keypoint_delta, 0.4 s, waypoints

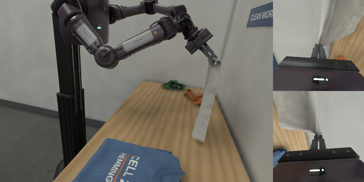R 345 101 736, 73 64 -23, 61 -77 -19, 5. L 419 99 970, 74 64 -23, -61 77 19, 4. Base. Camera 1372, 2 36 93, 100 -7 0

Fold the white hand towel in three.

R501501501504495499498502500 L501499500504497498498504500 B500500500
